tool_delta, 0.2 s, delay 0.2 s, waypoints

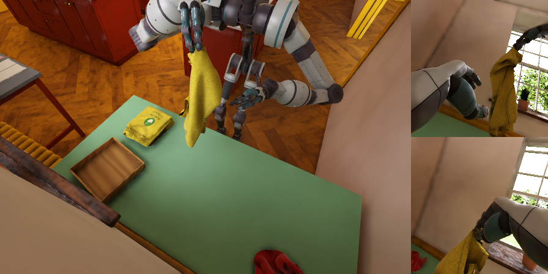R -18 326 570, 12 70 -71, -24 -67 -70, 0, tips 22 50 154, 29 68 156, 6 61 154. L 154 625 627, -90 19 -40, -18 67 72, 63, tips 21 -16 153, 30 -100 154, 6 -100 154. Base. Camera 974, 2 82 58, 100 -2 0

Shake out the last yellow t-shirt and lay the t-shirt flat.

R500500499501500501500t503528489i499481492m501492496 L519521522515501476501t500500500i500500500 B500500500
